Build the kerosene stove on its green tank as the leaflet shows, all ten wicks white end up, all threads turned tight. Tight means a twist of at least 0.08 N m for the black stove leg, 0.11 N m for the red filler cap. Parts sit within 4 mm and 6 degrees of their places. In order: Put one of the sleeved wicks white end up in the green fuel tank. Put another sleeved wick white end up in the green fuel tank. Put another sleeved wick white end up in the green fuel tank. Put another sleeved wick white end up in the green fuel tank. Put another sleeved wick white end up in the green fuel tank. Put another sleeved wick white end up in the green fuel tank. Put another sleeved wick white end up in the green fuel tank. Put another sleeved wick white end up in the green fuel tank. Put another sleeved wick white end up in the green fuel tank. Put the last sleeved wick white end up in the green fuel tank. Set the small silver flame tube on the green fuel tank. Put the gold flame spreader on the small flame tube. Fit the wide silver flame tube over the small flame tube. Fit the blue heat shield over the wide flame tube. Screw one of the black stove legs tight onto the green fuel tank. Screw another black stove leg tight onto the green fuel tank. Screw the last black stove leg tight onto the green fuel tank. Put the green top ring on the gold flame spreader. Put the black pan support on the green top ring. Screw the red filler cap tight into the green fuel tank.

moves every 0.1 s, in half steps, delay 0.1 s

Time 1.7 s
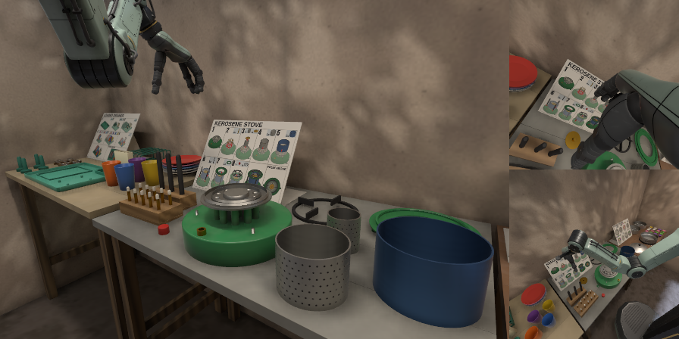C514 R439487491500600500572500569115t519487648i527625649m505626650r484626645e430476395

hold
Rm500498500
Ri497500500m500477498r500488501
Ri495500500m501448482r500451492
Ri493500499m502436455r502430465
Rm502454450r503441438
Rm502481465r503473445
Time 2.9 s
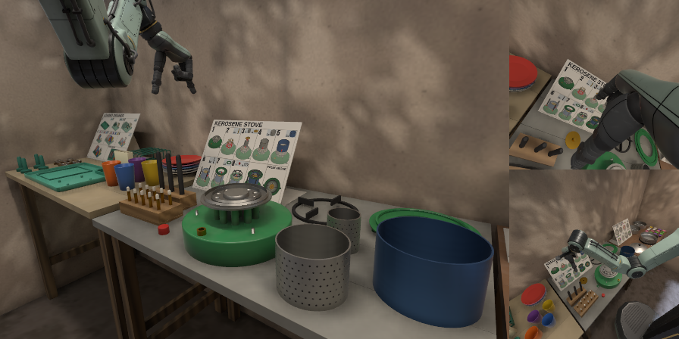C514 R439487491500600500572500569080t520487648i520621650m508552591r486548580e430476395

R492548472500486500500t500510501i500491500
R488572458500480500500t500511500i500490500
R487586449500476500500t500510500i500490500
R485590446500474500500t500510500i500490500
R485592446500474500500t500510500i500490500
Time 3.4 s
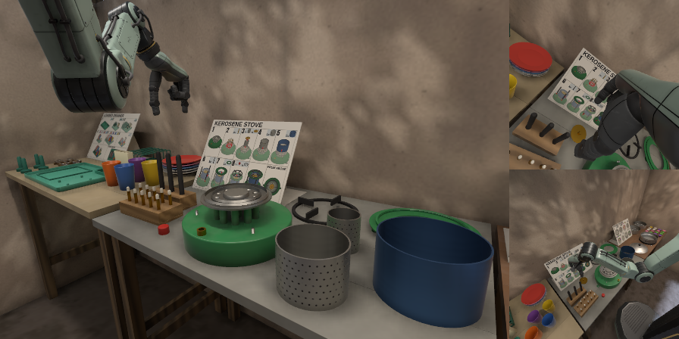C514 R436505481501600500559500581058t520502649i520606650m508553590r486548580e432487381

R486594447501474502500t500511500i500489500
R486592447501474502500t500511500i500489500
R485592446498476501500t500510500i500489500
R485592446498476501500t500510500i500489500
R485592446501474502500t500510500i500495500
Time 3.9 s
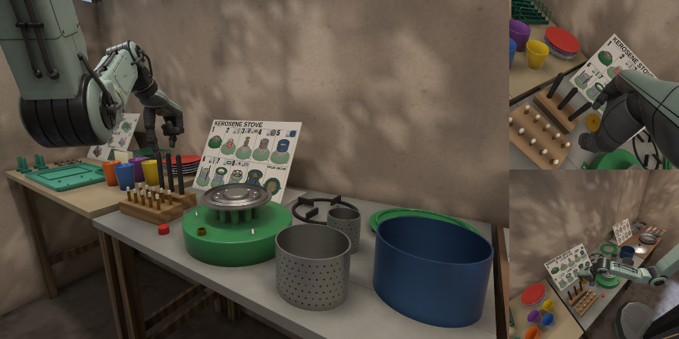C514 R432530466500600499538500593033t520518649i520589650m508553590r486548580e435498357

R485592448501474502500t500510500i500496500
R485588448500476500500t500505499i500492499m500500499r500500499
R490574457500480500500t500499500i500498500m500500501r500501500
R493552469501486502500t499500500m500500501r500501500
R495528484501492502500t500504499i500497499m499500500
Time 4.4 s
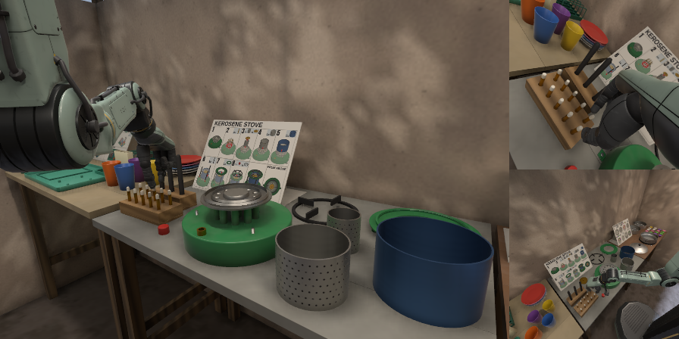C514 R428553453501600500516500599020t520527648i520581650m508552590r486549579e438502338

R499510494t501512498i501489498m500500496r500500497
Rt501500500i499501500m500500499r500499500
Rt500498501i499505501m500500501
Ri499504501
R500512500t499502501i500497501m500500501
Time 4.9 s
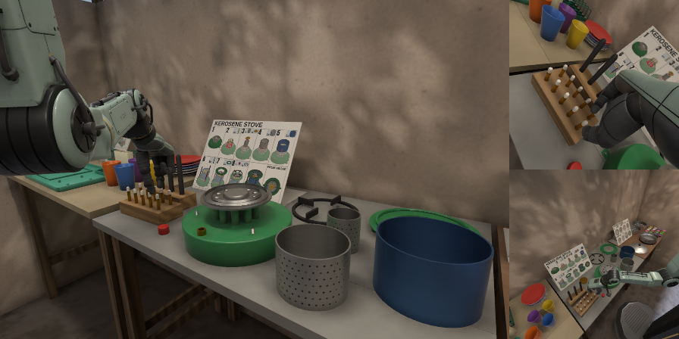C514 R428555451500600500514500599017t520530648i520581650m508552589r486548579e439503335

R502532499t500505500
R502536499t500506500i501494500
R501526497t500506500i501493500
R499514498i501493500
Rt500504500i501494500
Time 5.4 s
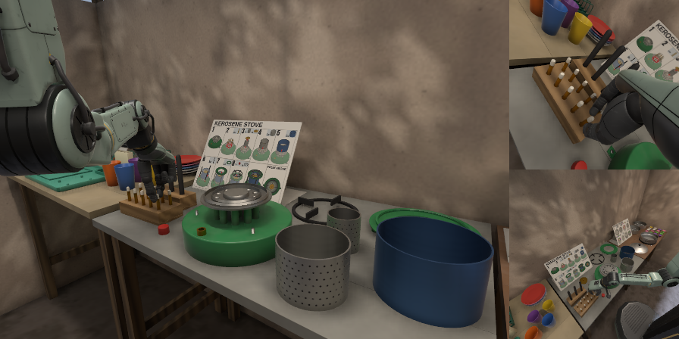C514 R428562451500600500514500599007t520537649i521573651m508552589r486548580e439503335

Rt500505500i501493500
Rt500505500i501493500
Rt500505500i501494500
Rt500503499i500495498
Rt501507498i501492497m500500498r500501498
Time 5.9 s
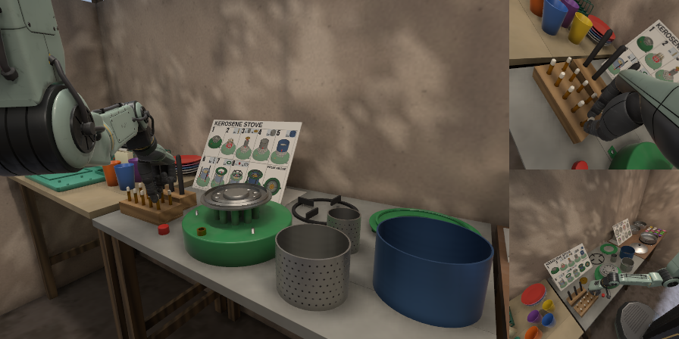C514 R428562451500600500514500599000t520541649i522566651m508552589r486548580e439503335

Rt501511496i502489496m500500496r500500496
Ri502489496
Rt501512497i502488496m500500496r500500497
R500490500t501511497m500500496r500500497
R500476500m500500496r500500497
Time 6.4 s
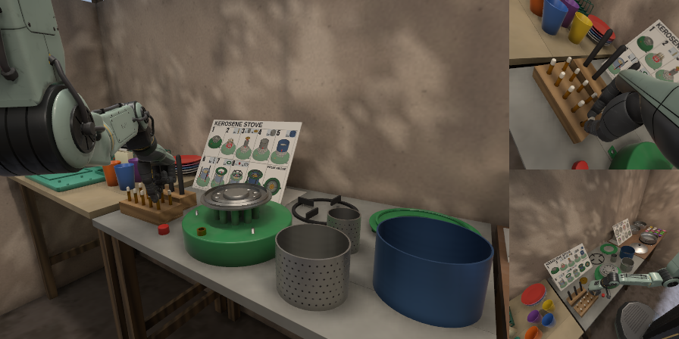C514 R428562451500600500514500599000t519542649i522566651m508553584r486548575e439503335

R500456500m500500496r500501497
R500440500m500500496r500501497
R506424499
R514410496t502511497m500500497r500501497
R530412488
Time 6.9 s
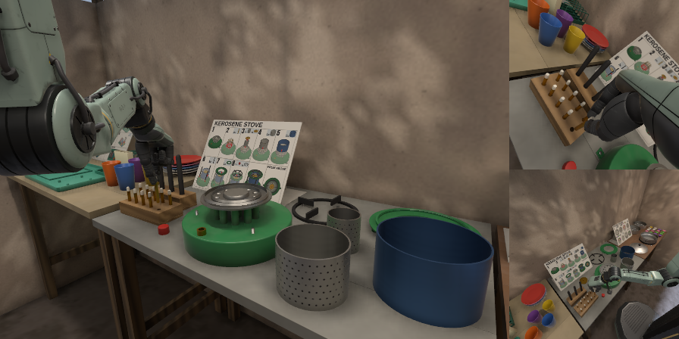C514 R428549451500600500514500599000t519542649i522566651m508553579r486549571e439503335

R552426478m500501498r500501498
R574450468
R587472463m500501499r500502499
R593486460
R593494460
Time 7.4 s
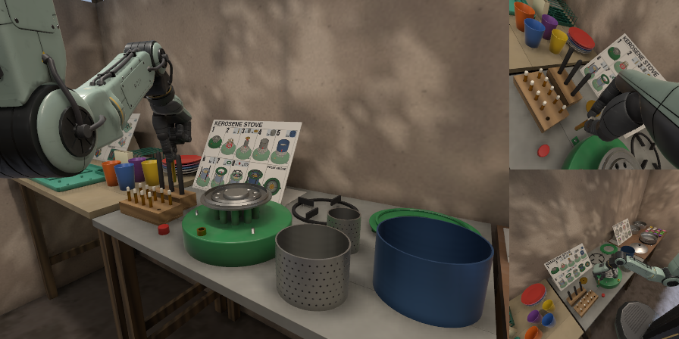C514 R447531443500600501514499599000t519542649i522566651m508554576r486552568e440503332

R594496461
R594496461
R593496460
R593496460
R594496461
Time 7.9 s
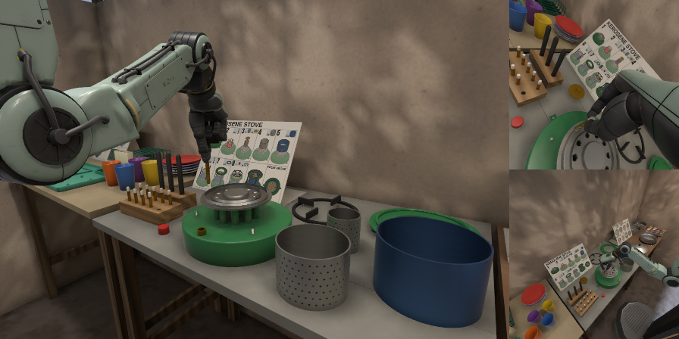C514 R472530432499600500514500599000t519542649i522566651m508554576r486552568e440503328

R594494461
R591496461
R587498463
R568508473
R536520485
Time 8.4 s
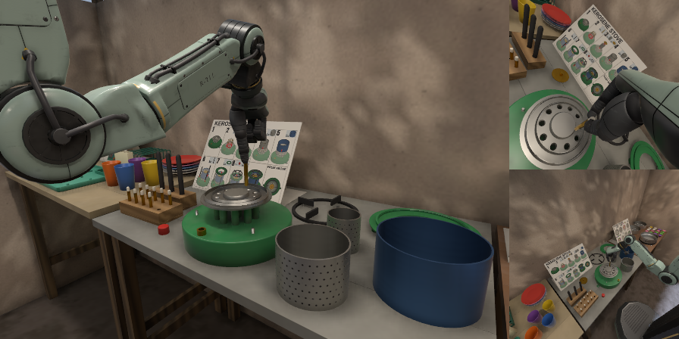C514 R497529421500600501514499599000t519542649i522566651m508554576r486552568e443503331

R513520494
R502510499
Rt503511497
hold
hold
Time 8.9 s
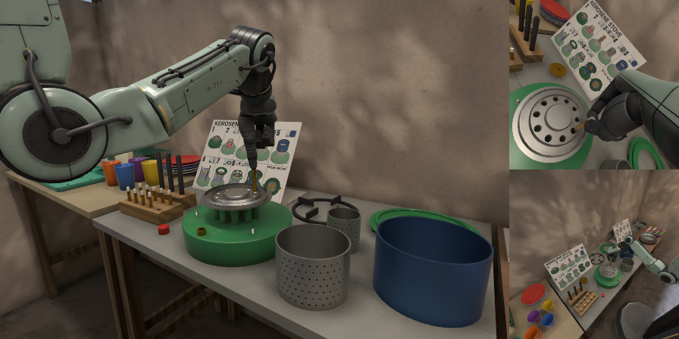C514 R500532420500600500514500599000t520542649i522566651m508554576r486552568e444503331

R502506499
R502516499
R499528498
R499538498
R499544498
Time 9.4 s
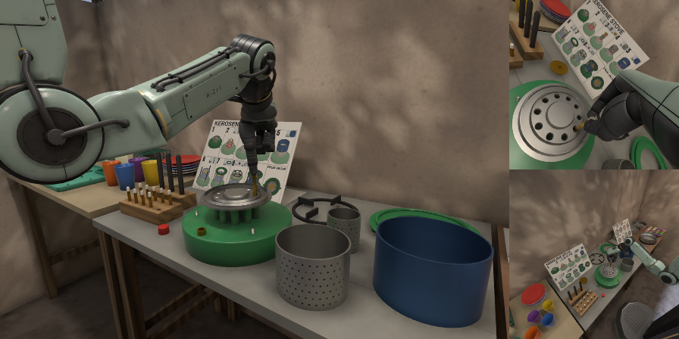C514 R500536420500600500514500599000t520542649i522566651m508554576r486552568e443503330

R501548497
R500544496
R498536497
R499522498
R500508500
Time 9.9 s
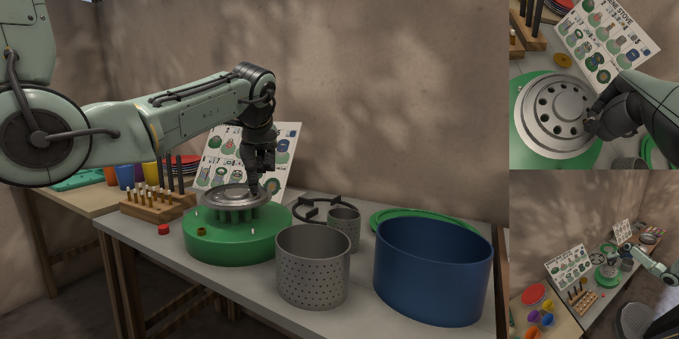C514 R500548419500600500514500599000t520542649i522566651m508554576r486552568e441503328

hold
hold
Rt502508498i501492497
R500500500t500502499i500498499
Rt500499500i500501500
R500498500
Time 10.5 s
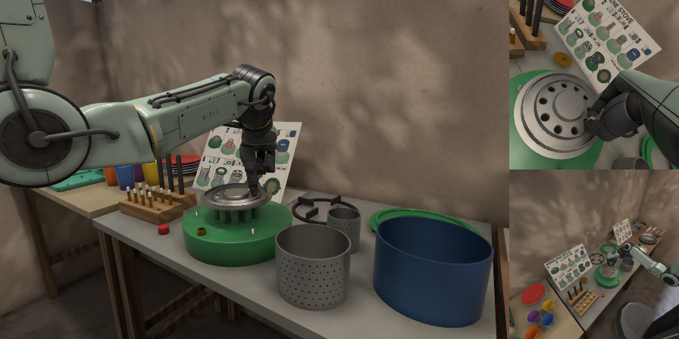C514 R500549419500600500514500599000t520542649i522567651m508554576r486552568e441503328

R500496500t500499500
R500492500t500499500i500501500
R500480500t500497500i499503500
R497468502t500493500i498510499m500500502r500498504
R476460515500498500500t500491500i498512500m500499508r500499506
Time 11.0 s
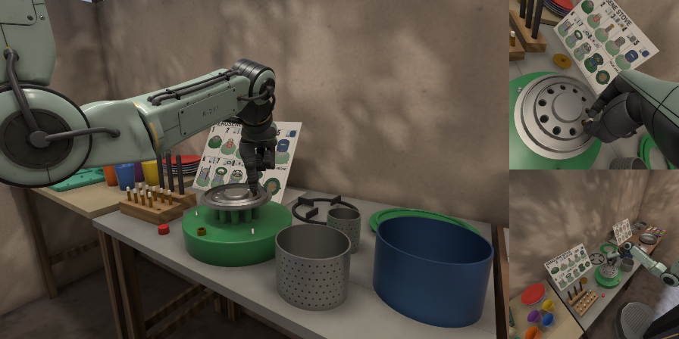C514 R500546419500600500514500599002t520540649i522568651m508554576r486552568e441503328

R452462529500496500500t500490500i499511500m500499506r500499506
R433484544500494500500i499507500m500497506r500499506
R421510551498492501500t500497500m500498505r500498505
R416524554498492501500t500501500r500498505
R416526554500494500500m500500503
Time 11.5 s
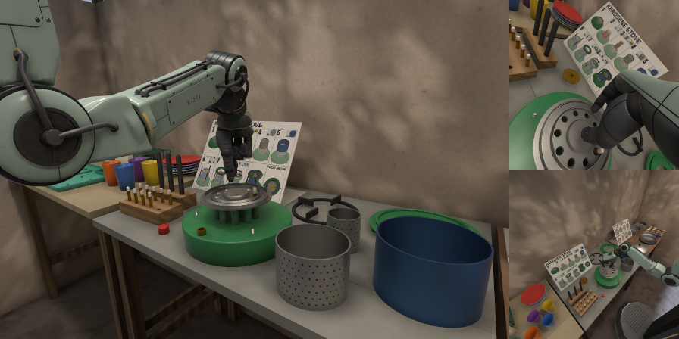C514 R486541428500600499510501599019t520528649i520582650m508551585r486549577e441503328

R415526552503494501500m500501502
R415524552503492501500m500501502
R415526552501492502500
R416526554501494502500m500501502
R416524554503494501500
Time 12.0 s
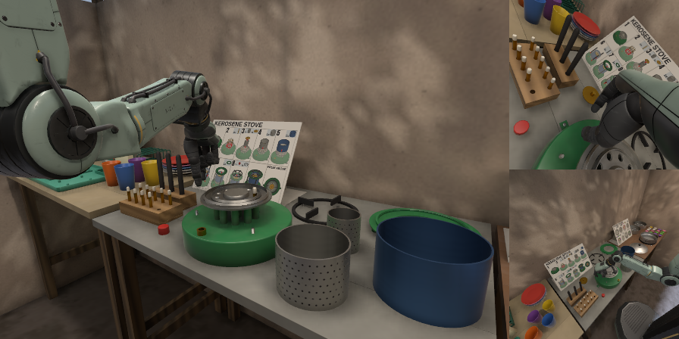C514 R460548444501600499503501600018t520530649i520583650m508551589r486548580e441503332

R416524554503492501500
R418524553501492502500
R424522549501494502500
R443516537503496501500
R463512523
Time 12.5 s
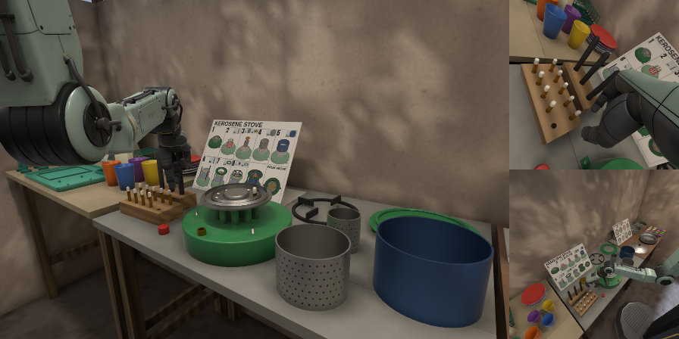C514 R438555458501600499497501600019t520530649i520583650m508552590r486548580e440502342

R481506512501498502500
hold
R502500499501500502500
R502500499
R500502500t499502500i500496500
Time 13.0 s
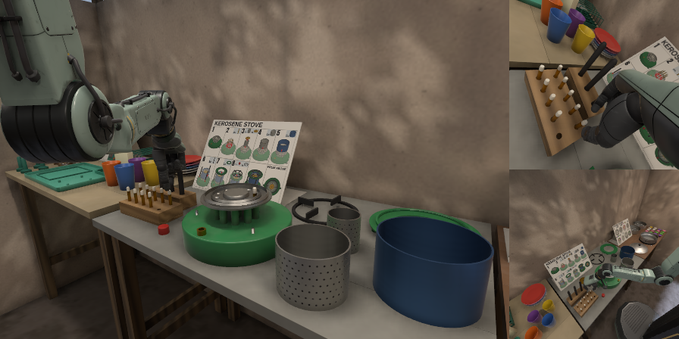C514 R435556460500600499496501600019t520530649i520583650m508552590r486548580e440501345

R500518500t500506500i501493500
R499536498501500502500i501493500
R499534498t500505500i501493500
R499522498t500505500i501493500
Rt500505500i501493500
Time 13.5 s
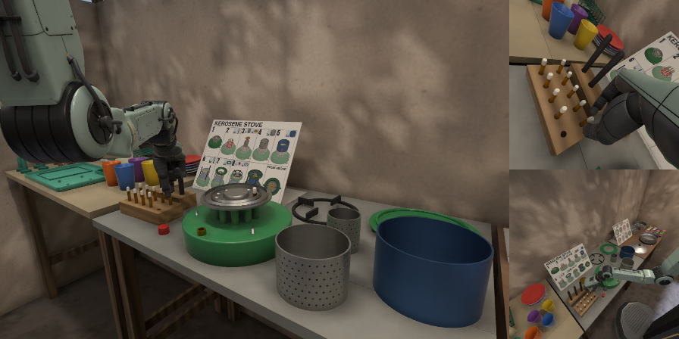C514 R434562460499600500496500600008t520536649i521574651m508552590r486548580e440501344

Rt500505500i501493500
Rt500505500i501493500
Rt500505500i501493500
Rt500502499i500496499
R502502499t500506498i500493497m500500498r500500499
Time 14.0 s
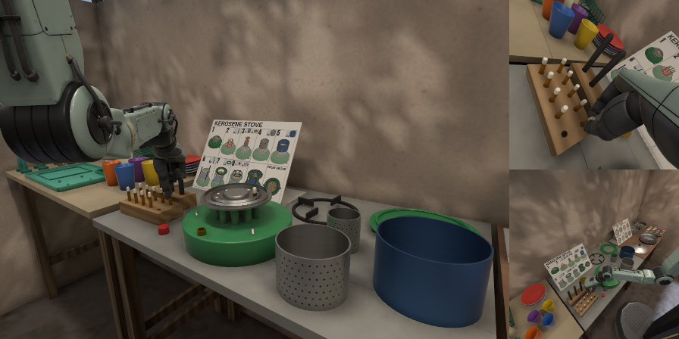C514 R434563460500600500496500600000t520541649i522567652m508552590r486548580e440501344

Rt501511496i501492496m500499496r500500496
Rt501514496i501493497
Rm500500496r500500496
R500498500t502511497i502490496m500500496r500500497
R500484500m500500496r500500497
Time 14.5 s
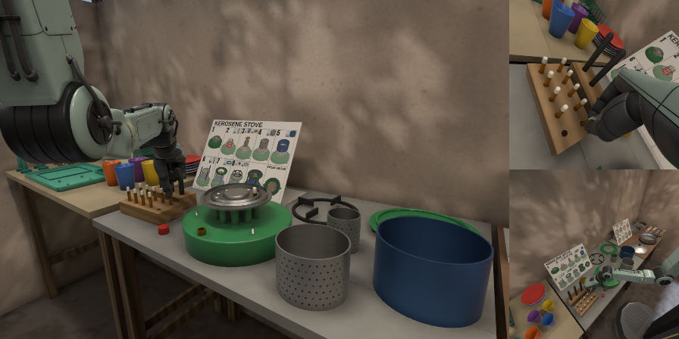C514 R434563460499600500496500600000t519543648i522566651m508552586r486548575e440501344

R500468500m500500496r500501497
R500450500
R500434500m500500496r500501497
R505420497
R515412491m500501497r500501497
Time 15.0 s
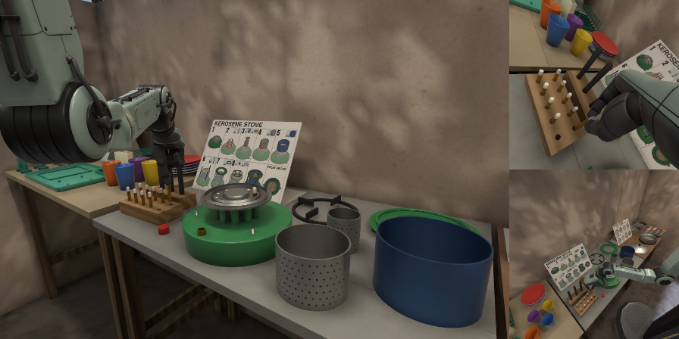C514 R435550460500600500496500600000t519543648i522566650m508552579r486550570e440501344

R533418477
R551432461
R567456449m500501499r500501499
R575478442
R578490440
